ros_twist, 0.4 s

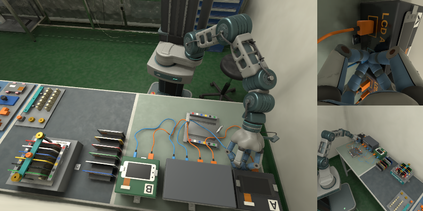R 601 475 55, 68 12 -72, 66 -54 53, 4, tips 0 -15 154, 8 0 151, 0 8 151, -17 0 155. Base. Camera 822 217 689, -51 -18 -84, -34 94 0

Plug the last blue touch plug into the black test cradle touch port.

twist: {linear: {x: -0.029, y: -0.006, z: 0.003}, angular: {x: 0.00, y: 0.00, z: 0.00}}
gripper: {position: 0.000}
thumb: {thumb_x: 0.000, thumb_y: 0.000, thumb_z: 0.000}
index: {index_x: 0.000, index_y: 0.000, index_z: 0.000}
middle: {middle_x: 0.000, middle_y: 0.000, middle_z: 0.000}
ring: {ring_x: 0.000, ring_y: 0.000, ring_z: 0.000}
cmd_vel: {linear: {x: 0.001, y: 0.000}, angular: {z: -0.004}}
